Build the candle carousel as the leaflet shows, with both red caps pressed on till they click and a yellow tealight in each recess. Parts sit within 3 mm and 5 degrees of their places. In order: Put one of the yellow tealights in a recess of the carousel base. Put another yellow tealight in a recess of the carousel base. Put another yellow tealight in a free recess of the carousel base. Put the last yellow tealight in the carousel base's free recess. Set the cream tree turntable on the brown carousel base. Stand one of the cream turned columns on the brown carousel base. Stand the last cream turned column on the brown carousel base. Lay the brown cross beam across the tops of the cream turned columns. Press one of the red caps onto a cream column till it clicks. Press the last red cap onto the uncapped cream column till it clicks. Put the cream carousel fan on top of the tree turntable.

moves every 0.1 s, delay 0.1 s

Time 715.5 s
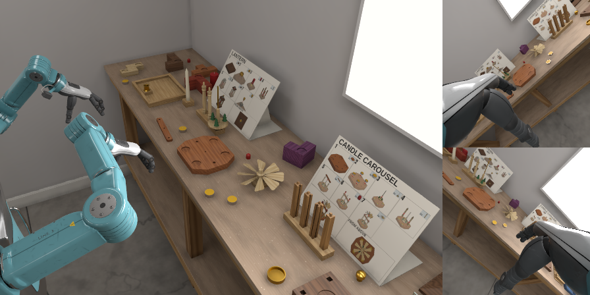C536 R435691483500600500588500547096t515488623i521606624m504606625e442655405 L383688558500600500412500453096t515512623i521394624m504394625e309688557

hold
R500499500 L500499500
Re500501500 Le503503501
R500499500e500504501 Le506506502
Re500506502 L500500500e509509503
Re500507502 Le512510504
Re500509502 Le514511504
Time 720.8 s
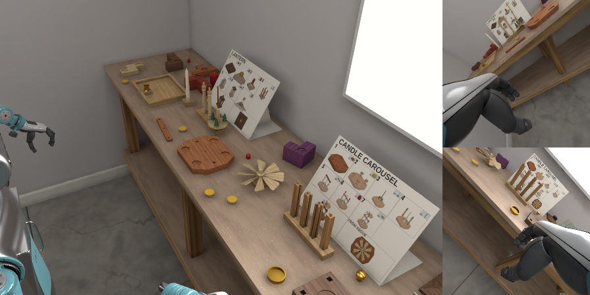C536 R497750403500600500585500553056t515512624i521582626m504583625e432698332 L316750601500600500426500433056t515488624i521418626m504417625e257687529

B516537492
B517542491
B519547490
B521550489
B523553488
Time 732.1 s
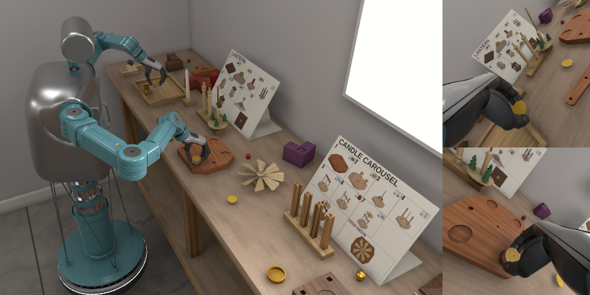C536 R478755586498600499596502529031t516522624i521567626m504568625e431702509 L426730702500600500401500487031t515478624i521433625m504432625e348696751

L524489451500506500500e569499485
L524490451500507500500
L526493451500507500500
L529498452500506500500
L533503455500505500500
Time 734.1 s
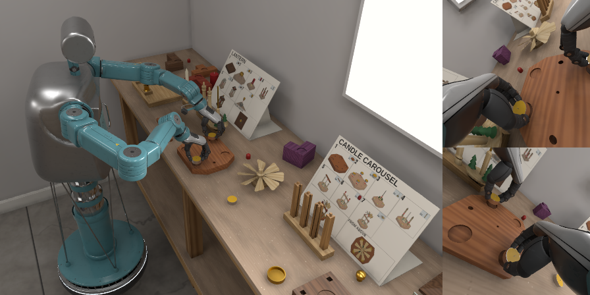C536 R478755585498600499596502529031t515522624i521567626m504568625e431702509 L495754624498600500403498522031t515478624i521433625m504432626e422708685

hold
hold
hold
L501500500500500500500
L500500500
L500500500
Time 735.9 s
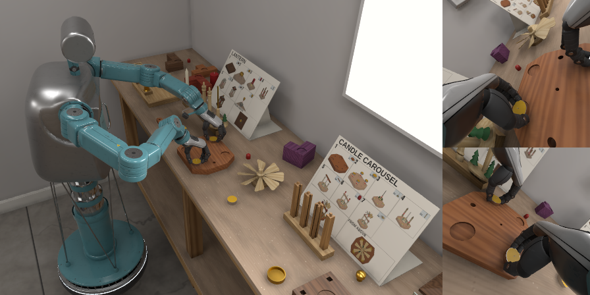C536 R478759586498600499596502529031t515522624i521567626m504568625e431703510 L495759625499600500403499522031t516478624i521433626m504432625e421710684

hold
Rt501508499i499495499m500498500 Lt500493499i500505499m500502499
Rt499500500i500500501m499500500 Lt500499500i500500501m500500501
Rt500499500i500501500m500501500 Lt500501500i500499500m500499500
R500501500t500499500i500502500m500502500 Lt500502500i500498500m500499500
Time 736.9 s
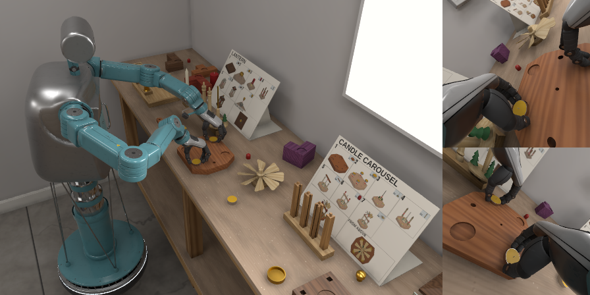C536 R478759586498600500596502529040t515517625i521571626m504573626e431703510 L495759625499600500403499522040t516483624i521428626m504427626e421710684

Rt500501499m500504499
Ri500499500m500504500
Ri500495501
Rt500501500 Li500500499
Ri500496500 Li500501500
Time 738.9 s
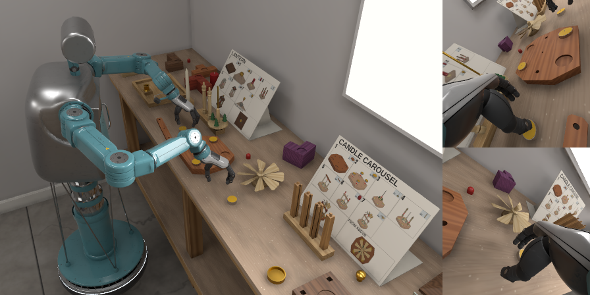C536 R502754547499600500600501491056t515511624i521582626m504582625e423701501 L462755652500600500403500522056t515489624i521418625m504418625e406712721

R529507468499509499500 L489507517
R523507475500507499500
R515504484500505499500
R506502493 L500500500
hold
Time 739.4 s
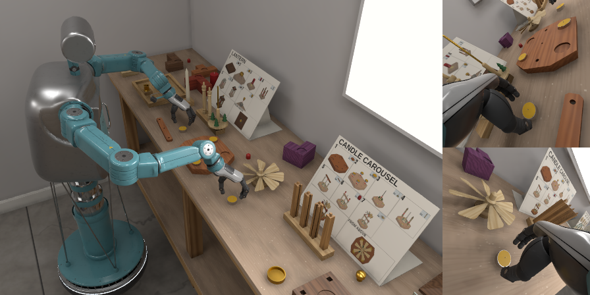C536 R513757534500600500598500478056t515511624i521582626m504582625e425701504 L459757658500600500403500522056t515489624i521418625m504418625e399712728

hold
R500500500
hold
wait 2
R501508503 L500507496500499500500
R501516505 L500515492
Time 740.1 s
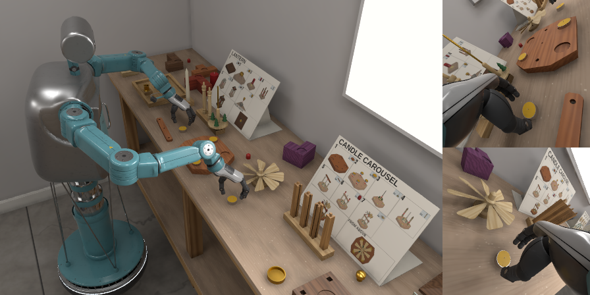C536 R513757534500600500598500478056t515511624i521582626m504582625e425701504 L459757658500600500403500522056t515489624i521418625m504418625e399712728

R501519504501500500500 L500519494
R500516501 L500516498
R499509500 L499510500
R500503500 L500503500
hold
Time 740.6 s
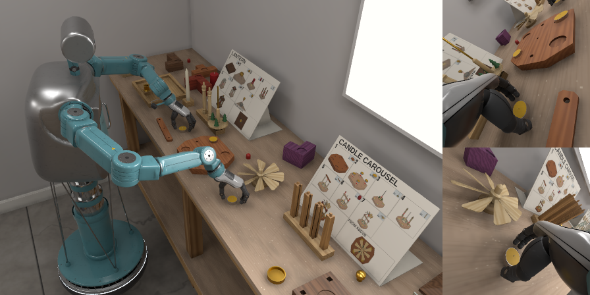C536 R513765535500600501598500478056t515511624i521582626m504582625e426704505 L458765656500600500402500521056t515489624i521418625m504418625e400716726

Rt500504500i500497500m500497500 Lt500497500i500503500m500503500
Rt500507500i500495500m500495500 Lt500495500i500505500m500505500
Ri500495500m500495500 Lt500495500i500505500m500505500
Ri500495500m500495500 Lt500495500i500505500m500505500
Rt500504500i500495500m500495500 Lt500496500i500505500m500505500
Ri500495500m500495500 Lt500496500i500505500m500505500
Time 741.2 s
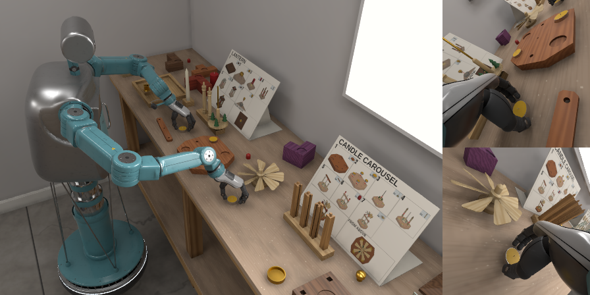C536 R514765535500600501598500478044t515518624i521577626m504577625e426704505 L459765656500600500402500521046t516484625i521423626m504423625e400716726

Rt500503500i500494500m500495500 Lt499496500i500505500m500505500
Rt500503500i500494500m500495500 Lt499496500i500505500m500505500
Rt500504500i500494500m500495500 Lt500496500i500505500m500505500
Rt500499500i500497500m500495500 Lt500495500i500506500m500505500
Rt500503499m500500499 Lt500498499i500502499m500501499
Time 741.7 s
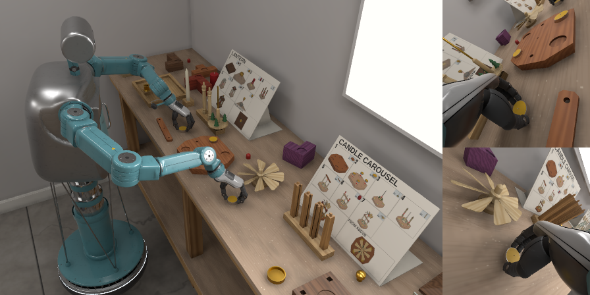C536 R514765535500600501598500478034t515521624i521570626m504570625e426704505 L459765656500600500402500521034t515479625i521430626m504430626e400716726

Rt500508498i500495498m500499499 Lt501492499i500504499m500502499
Rt501514498i500493498m500498499 Lt501487497i499506498m500503498
Rt501513498i500492498m500496499 Lt501485497i499508498m500504499
Rt501513498i499492498 Li499509498m500505499
Ri499491498m500495499
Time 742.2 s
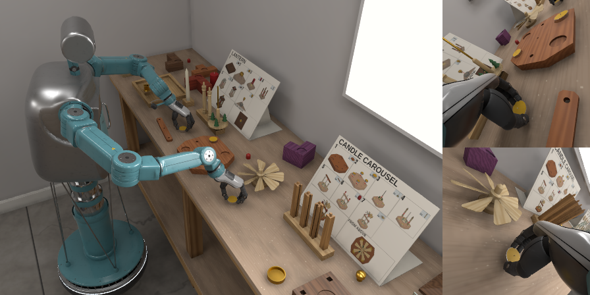C536 R514765535500600501598500478031t515522624i521568625m504569625e426704505 L459765656500600500402500521031t515478624i521432625m504431625e400716726

Lt500489498i500508498
Lt500491499i500506499m500504499
hold
R500498500 L500498500t500490498
R500488500 L500490500
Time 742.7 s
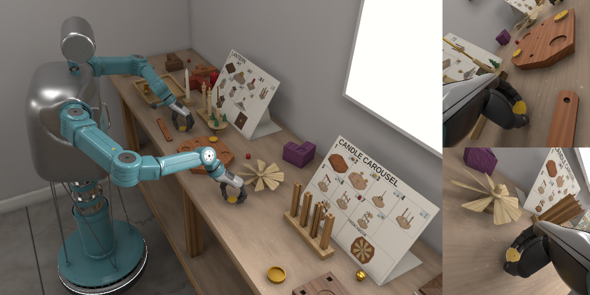C536 R514765535500600501598500478031t515522624i521568625m504569625e426704505 L459765656500600500402500521031t515478625i521432626m504431626e400716726

R499477501 L500480499
R498470505 L500474496
R496471513 L501474491
R493476528 L505481478e518489485
R490482542 L507490466e525492473
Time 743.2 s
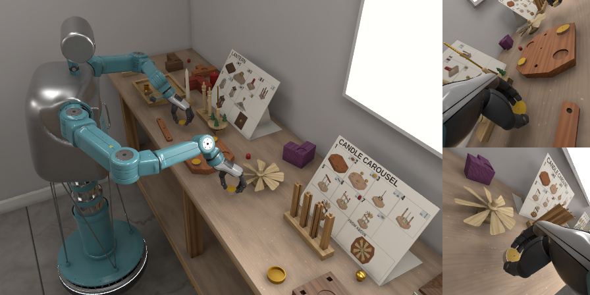C536 R512752539500600501598500478031t515522624i521568625m504569625e426701504 L459754653500600500402500521031t515478624i521432626m504431626e402712725

R489489550 L508496457
R491494554500500501500 L508498453
R494501555e522498530 L507501452
R497506555 L507503452
R498508555 L507504452500500499500
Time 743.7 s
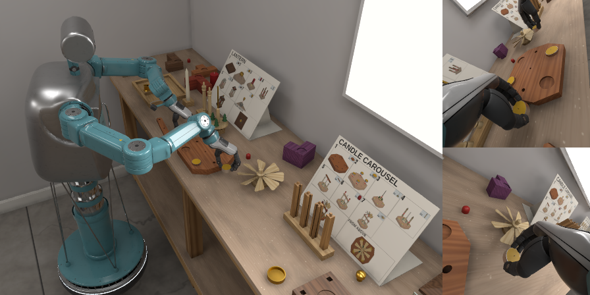C536 R509749566499600501598501478031t515522624i521568625m504569625e435699514 L462753630499600500402499521031t515478624i521432626m504431626e415711707

R498509555 L506504454t500489498i500507498m501505498
R498509555 L504503463t500488498i499508498
R498508553 L503502473t501486497i499509498e506498475
R498507545 L502501486
R499505533
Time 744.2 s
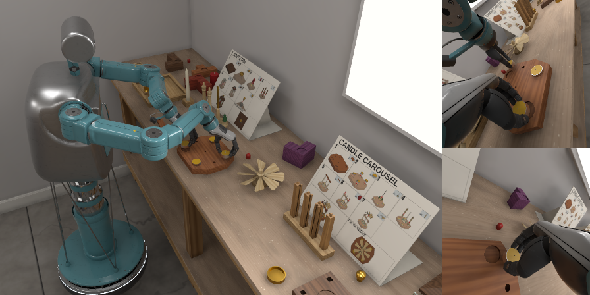C536 R508753595499600501598501478031t515522624i521568625m504569625e445701535 L465754610500600501402500521031t515478624i521433625m504431625e421712687

R499503517500500500500 Lt500490498i500506498m500504499
hold
R500500500
Lt501490498
hold
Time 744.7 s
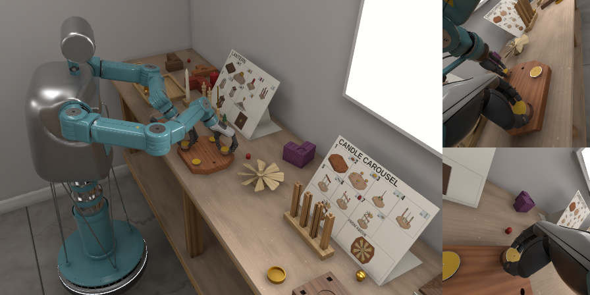C536 R508755601499600500598501478031t515522624i521568625m504569625e447702543 L465754610500600500402500521031t514478624i521433625m504431625e421711686

hold
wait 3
R500504500 L500501499
R501508499 L500503498
R501511499 L500506498
R500510500 L500508499
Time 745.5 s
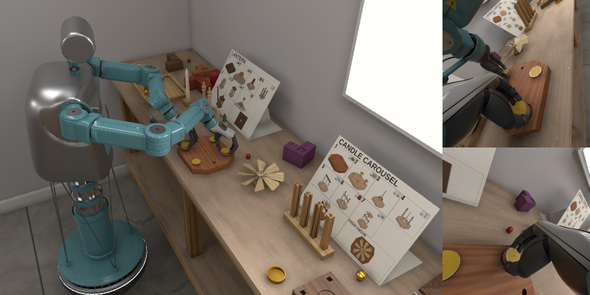C536 R508757601499600500598501478031t515522624i521568625m504569625e447703543 L465755609500600500402500521031t515478624i521433625m504431625e421712686

L500509500
L500509500
R500500500 L500506500
hold
hold
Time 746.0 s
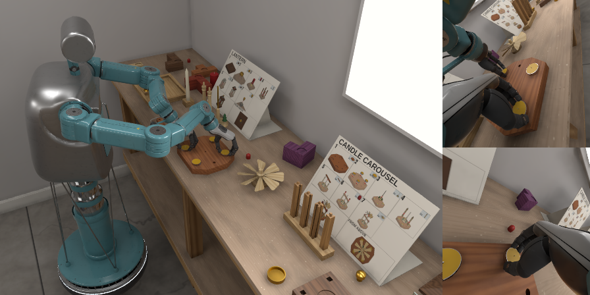C536 R508759601499600501598501478031t515522624i521568625m504569625e447704543 L465759609500600500402500521031t515478624i521433625m504431625e420714685

Rt500510499i500494499m501497499 Lt501492499i499504499m500503499
Rt500503500i500498500m500499500 Lt500497500i500501500m500501500
Rt500499500i500501500m500501500 Lt500501500i500499500m500499500
Ri500501500m500501500 Lt500501500i500499500
Rt500498500i500502500m500502500 Lt500502500i500498500m500498500
Rt500498500i500502500m500503500 Lt500502500i500498500m500497500
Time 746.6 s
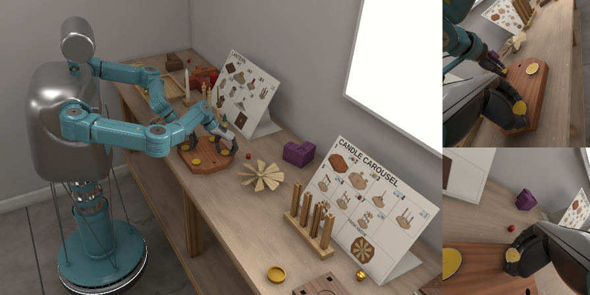C536 R508759601499600501598501478034t515520625i521569626m504570626e447704543 L465759609500600500402500521034t515480625i521431625m504430626e420714685

Rt500495500i500508500m500507500 Lt500506500i500493500m500493500
Ri500508500m500507500 Lt500505500i500493500
Rt500497500 Lt500503500i500494500
hold
hold
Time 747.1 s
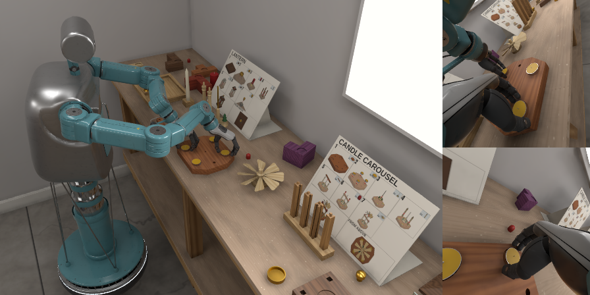C536 R508759601499600501598501478046t515516625i521577626m504577626e447704543 L465759609500600500402500521046t515485625i521424625m504423626e420714685

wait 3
R500488500 L501487500
R500476502 L501474502
R499471508501500500500 L500470510499499500500
R496473515502500500500 L500473520498498500500
R494474527506500499500 L502474534497498500500e495487532
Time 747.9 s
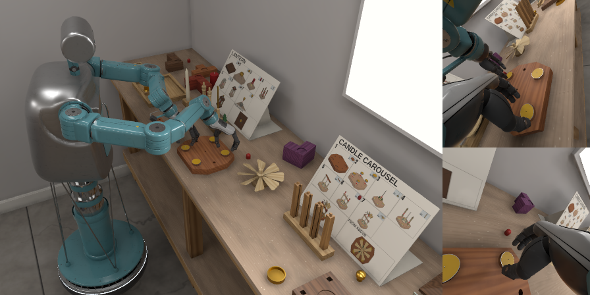C536 R508751603499600501598501478048t515515625i521578626m504578626e447701544 L465751611500600500402500521047t515485625i521422625m504423626e421710687

R492475536509500498500 L502474545496497500500
R490476542510500498500 L502474549496496501500
R490475543511500498500 L502475550496496501500
R490475543511500497500 L502475550495496501500
R490475543511500497500 L502475550495496501500
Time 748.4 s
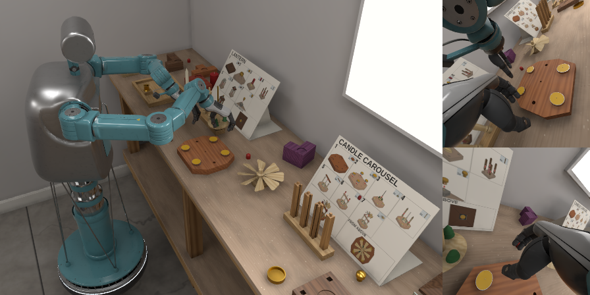C536 R505739620502599514598501478048t515515625i521578626m504578626e448696552 L466738630500600494401501516047t515485625i521422625m504423626e416705707

R490476543510500498500 L502475550496496500500e478489535
R490477542510500498500 L502475549496496500500e477488532
R492480535508500498500 L503474549496496500500
R494485525506500498500 L503475550495496501500
R497493513504500499500 L502476550495496501500
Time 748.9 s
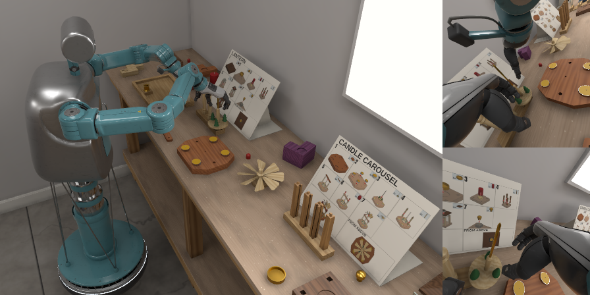C536 R500726643507594532598501478048t515515625i521578626m504578626e448693565 L468725656501599485400502508047t515485625i521422625m504423626e404701726

L502475550495495500500
R500500500 L503475550495494500500
L504477550493494501500
L509487549492494501500
L516500545493493500500
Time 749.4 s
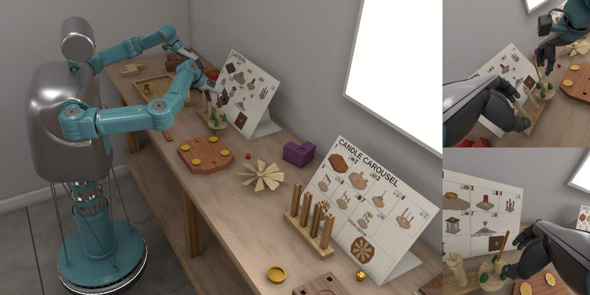C536 R499723648508593537598500478048t515515625i521578626m504578626e448692567 L470711683502597475400502499047t515485625i521422625m504423626e393698736

L523520527494494500500e498508501
L526536508495495500500
L522538496497497500500
L515529493498498500500
L508516495
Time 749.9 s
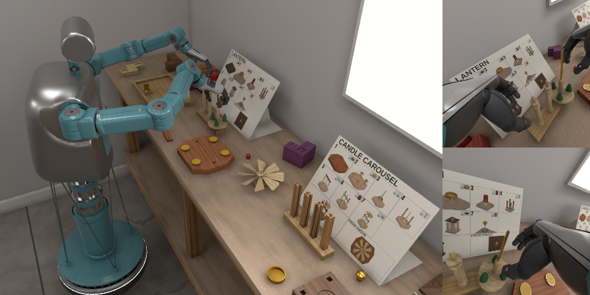C536 R499723648508593536598500478048t515515625i521578626m504578626e448692567 L481720696504593464401500489047t515485625i521422625m504423626e392703736

hold
hold
hold
Ri500501500m500499499
Rt500494501i498508501m501489495
Rt500484501i496517501m501474480
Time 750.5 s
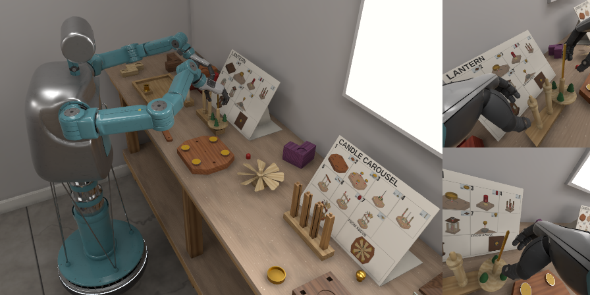C536 R499723648508593536598500478048t515515625i521579626m504577625e448692567 L483724695504593463401500488047t515485625i521422625m504423626e393705735

Rt500478499i495521499m502468461
Rt500479498i496519497m502479461
Rm501491473
Rm500499487
Rm500499493
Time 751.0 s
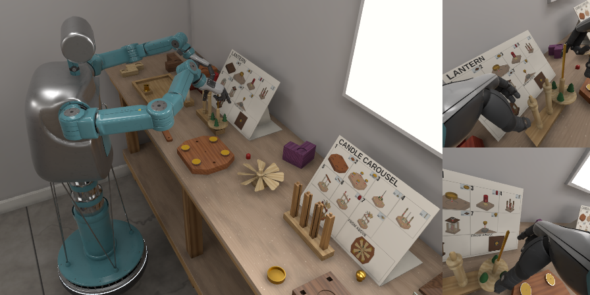C536 R499723648508593536598500478069t515490624i516604624m506544581e448692567 L483724695504593463401500488047t515485625i521422625m504423626e393705735

hold
R501505502t500510501i499495501
R502515506t500515501i499490501
R502522508t500515501i500488501
R502522508500501500500t500512500i500487500
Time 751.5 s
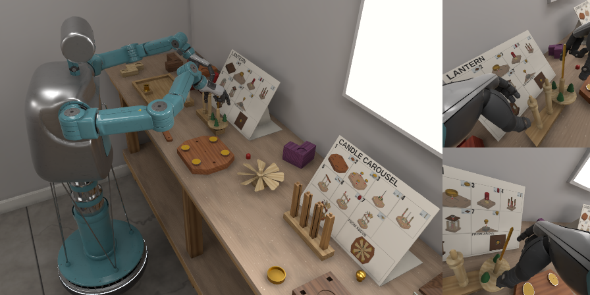C536 R500727649508593536598500478056t515499624i515597625m506543575e448693568 L483724695504593463401500488047t515485625i521422625m504423626e393705735

R501519507t500513500i500487500
R501518507t500514500i500487500
R501517507t500513500i500487500
R501517507t500499500i500499500
R501513505t500503500i500496500m500500499
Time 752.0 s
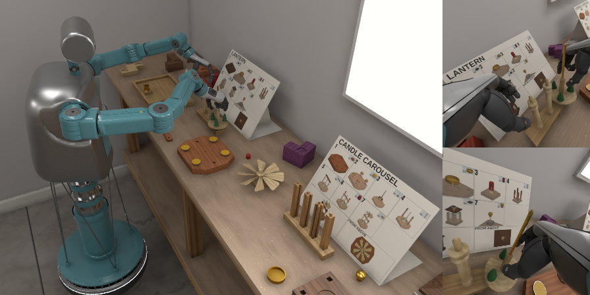C536 R500737653508593536597501477027t515518625i515578625m506543575e447698572 L483724695504593463401500488047t515485625i521422625m504423626e393705735

Rt500499500m500501500
Rt500503500i500495500
Rt500501500i500498500
Rt500505499i500496499m500500499
Rt500502500i500498500m500499500
Rt500505500i500496500
hold
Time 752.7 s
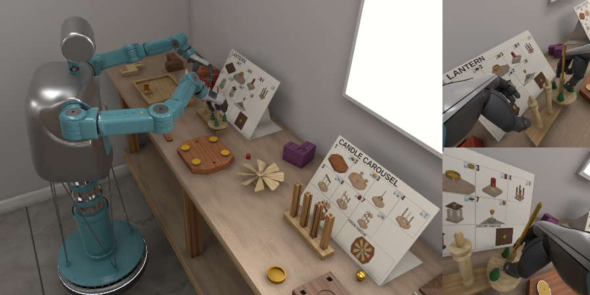C536 R501739654508593536597500477023t515520624i515573625m506543574e447700573 L483724695504593463401500488047t515485625i521422625m504423626e393705735

Rt500504500i500496500
Rt500504500i500496500
Rt500504500i500496500
Rt500504500i500496500
Rt500504500i500496500
Rt500504500i500496500
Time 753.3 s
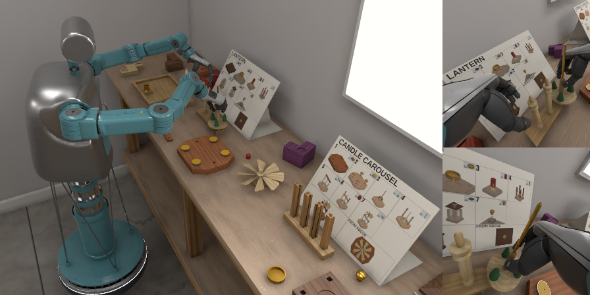C536 R501739654508593536597500477013t515527624i516568625m506543574e447700573 L483724695504593463401500488047t515485625i521422625m504423626e393705735

Rt500504500i500496500
Rt500504500i500496500
Rt500505500i500496500
Rt500505500i500495500
Rt499500500i500495500
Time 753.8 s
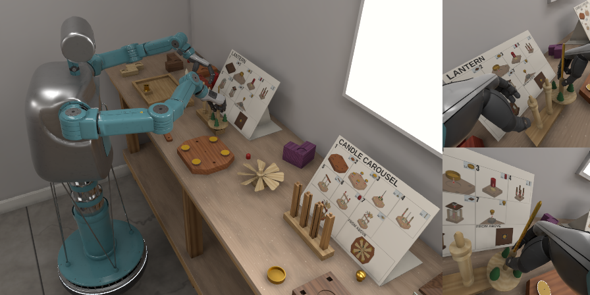C536 R501739654508593536597500477005t515532625i516562625m506543574e447700573 L483724695504593463401500488047t515485625i521422625m504423626e393705735

Rt500504498i500496498
Rt500510497i501492497m500500497
Rt502515495i502489496
Rm500500497
Ri502488496m500500497
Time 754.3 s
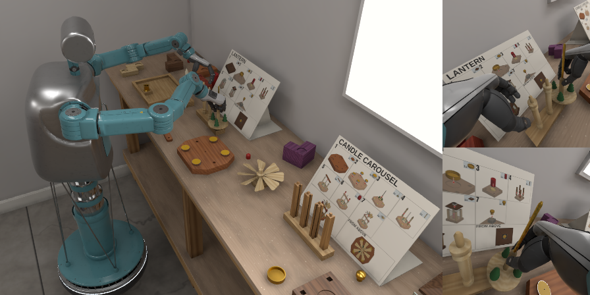C536 R501739654508593536597500477003t515534624i516560625m506543572e447700573 L483724695504593463401500488047t515485625i521422625m504423626e393705735

Rt501508498i501492498m500500497
Rt500505499i500495499m500500497
Rm500500497
R500494500i501495498m500500497
R500483500t501506498
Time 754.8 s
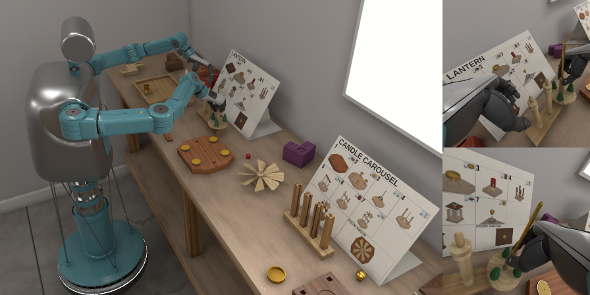C536 R501739654508593536597500477003t515534624i515560626m506543568e447700573 L483724695504593463401500488047t515485625i521422625m504423626e393705735

R499474498
R498471493
R496476484500496499500t501507498i501493498m500501499
R494485476500489499500t501508498i501492498m500501498
R491494468500484500500t501510497i501490497
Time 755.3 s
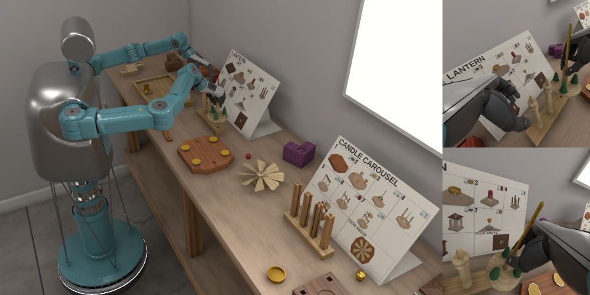C536 R500728651508593537598500479003t515534624i516561625m506544566e448694569 L483724695504593463401500488047t515485625i521422625m504423626e393705735

R489496462500482500500t501511497i501489497m500501498
R488496461500481500500t502512496i502488496
R489498464499481500500t501513496
R491500466499481500500i502488496m500500499
R491502464500482500500
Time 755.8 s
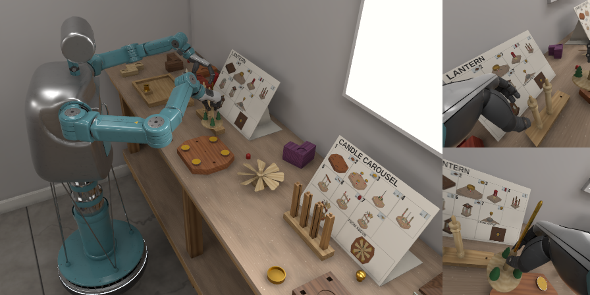C536 R494725634499593537600498508003t515534624i516560625m506545563e447696543 L483724695504593463401500488047t515485625i521422625m504423626e393705735

R490506459500483500500
R490510453500483500500
R491512456500485500500
R493511466500488500500
R496508479500492500500
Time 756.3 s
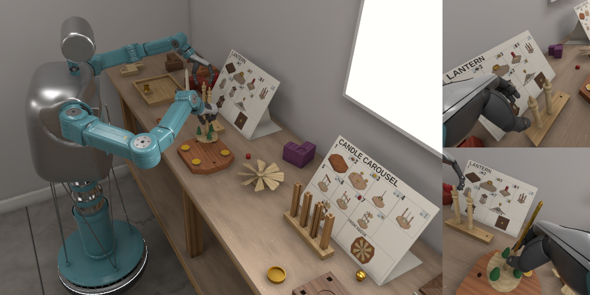C536 R488729611488593534591497541003t515534624i516560625m506545563e438700520 L483724695504593463401500488047t515485625i521422625m504423626e393705735

R498504491
hold
hold
hold
Li499498500
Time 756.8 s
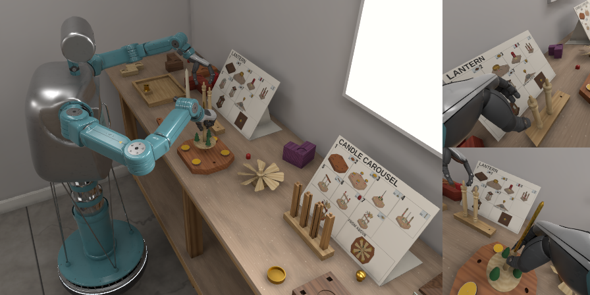C536 R486731605485593533588497547003t515534624i516560625m506545563e435701515 L483724695504593463401500488047t515485625i521422625m504423626e393705735

Lt500506501i498491502m500510495
Lt500516501i496482501m501523480
Lt501522499i496480499m502530462
Lt501521497i496482496m502523461
Lm501511473
